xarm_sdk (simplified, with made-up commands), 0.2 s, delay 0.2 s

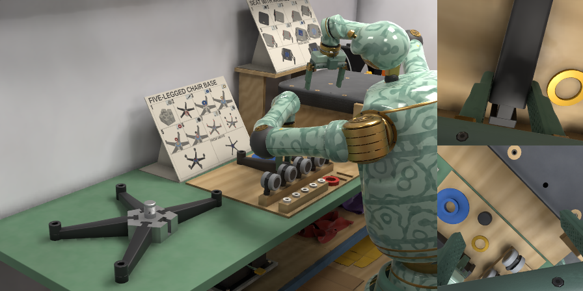R 477 -330 273, 18 -14 -97, -64 -77 0, 110. L 501 -89 43, 0 0 -100, -12 -99 0, 39. Base. Camera -337 1619 758, 51 -80 -32, -84 -54 0
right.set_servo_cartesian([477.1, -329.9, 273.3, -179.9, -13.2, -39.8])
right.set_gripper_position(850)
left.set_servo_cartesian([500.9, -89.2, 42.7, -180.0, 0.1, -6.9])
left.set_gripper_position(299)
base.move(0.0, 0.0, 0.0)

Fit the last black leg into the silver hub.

right.set_servo_cartesian([477.0, -329.9, 273.4, -179.9, -13.2, -39.8])
left.set_servo_cartesian([502.6, -70.1, 81.5, -180.3, 0.0, -0.4])
left.set_gripper_position(223)
base.move(0.0, -0.3, 0.0)
